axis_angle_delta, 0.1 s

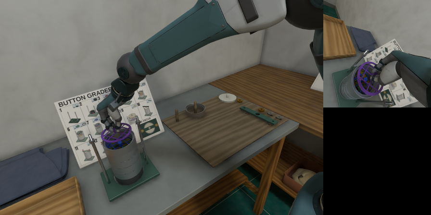R 643 166 241, 0 0 -100, 97 25 0, 6, tips 16 36 124, 22 57 125, 4 57 126. Base. Camera 177 376 586, 63 -58 -51, -72 -68 -11

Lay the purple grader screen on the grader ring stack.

position: -0.1 0.0 -1.0; rotation: 0.11 -0.86 -0.51 0.2; gripper: 0.0; thumb: -0.1 0.8 -0.3; index: -0.1 -0.4 -0.2; middle: 0.0 -0.6 -0.2
base: 0.0 0.0 0.0
